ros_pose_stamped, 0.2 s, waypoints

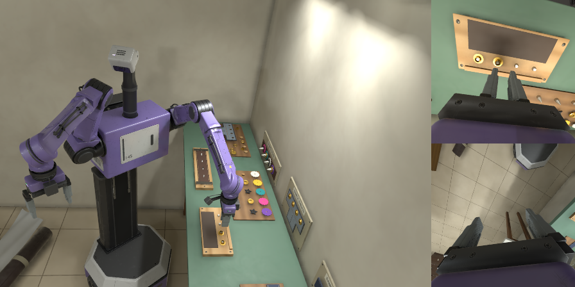R 360 -466 335, 0 0 -100, 0 100 0, 94. L 589 116 78, 1 0 -100, -79 61 -1, 24. Base. Camera 1165 -666 1099, -55 63 -55, 69 72 12
right_pose: {position: {x: 0.3604, y: -0.4662, z: 0.3352}, orientation: {x: 0.000, y: -1.000, z: 0.000, w: 0.000}}
right_gripper: {position: 0.0940}
left_pose: {position: {x: 0.5886, y: 0.1159, z: 0.0778}, orientation: {x: -0.439, y: 0.898, z: -0.002, w: 0.004}}
left_gripper: {position: 0.0244}
base: {forward: 0.0000, left: 0.0000, turn_left: 0.000}

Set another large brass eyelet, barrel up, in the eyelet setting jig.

right_pose: {position: {x: 0.3599, y: -0.4657, z: 0.3356}, orientation: {x: 0.000, y: -1.000, z: 0.000, w: 0.000}}
left_pose: {position: {x: 0.5526, y: 0.1710, z: 0.0957}, orientation: {x: -0.440, y: 0.898, z: 0.000, w: 0.001}}
